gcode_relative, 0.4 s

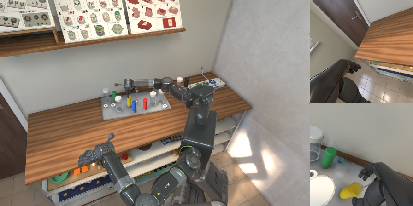R 637 -411 970, 1 1 -100, 31 -95 0, 53, tips 15 13 124, 24 80 125, 6 81 125, -10 40 66, -22 39 60. L 511 340 1109, 0 0 -100, -100 0 0, 96, tips 15 12 123, 21 -106 124, 4 -106 125, -13 -107 122, -28 -104 102. Base. Camera 68 768 2064, 19 -71 -68, -95 -30 4

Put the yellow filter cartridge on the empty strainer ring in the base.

T1 G91 G1 X-2.2 Y-1.4 Z-0.4
